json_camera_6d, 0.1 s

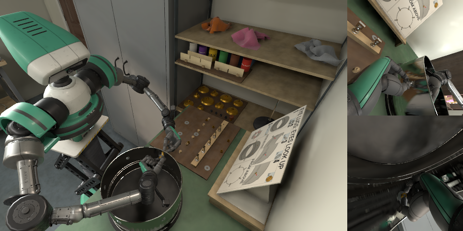R -60 186 856, 46 -60 66, -65 28 71, 5, tips 18 32 106, 19 60 109, 6 45 63, -10 42 56, -22 42 51. L -33 161 881, -47 59 -65, -83 -54 12, 0, tips 15 -39 123, 16 -53 125, 7 -45 62, -10 -43 56, -22 -42 51. Base. Camera 833, 0 -73 -68
{"right": {"position": [-0.060, 0.186, 0.856], "rotation": [0.607, 0.750, 0.263, -0.650, 0.278, 0.707], "gripper": 0.005, "thumb": [0.018, 0.032, 0.106], "index": [0.019, 0.060, 0.109], "middle": [0.006, 0.045, 0.063], "ring": [-0.010, 0.042, 0.056], "little": [-0.022, 0.042, 0.051]}, "left": {"position": [-0.033, 0.161, 0.881], "rotation": [0.280, -0.604, -0.746, -0.834, -0.538, 0.122], "gripper": 0.000, "thumb": [0.015, -0.039, 0.123], "index": [0.016, -0.053, 0.125], "middle": [0.007, -0.045, 0.062], "ring": [-0.010, -0.043, 0.056], "little": [-0.022, -0.042, 0.051]}, "base": [0.000, 0.000, 0.000]}

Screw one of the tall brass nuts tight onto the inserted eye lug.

{"right": {"position": [-0.060, 0.186, 0.856], "rotation": [0.742, 0.664, 0.089, -0.489, 0.446, 0.749], "gripper": 0.012, "thumb": [0.018, 0.028, 0.106], "index": [0.019, 0.065, 0.108], "middle": [0.006, 0.044, 0.068], "ring": [-0.010, 0.040, 0.060], "little": [-0.022, 0.041, 0.054]}, "left": {"position": [-0.034, 0.162, 0.883], "rotation": [0.581, -0.347, -0.736, -0.664, -0.726, -0.182], "gripper": 0.000, "thumb": [0.016, -0.051, 0.119], "index": [0.018, -0.041, 0.120], "middle": [0.007, -0.044, 0.063], "ring": [-0.011, -0.043, 0.056], "little": [-0.021, -0.042, 0.051]}, "base": [0.000, 0.000, 0.000]}
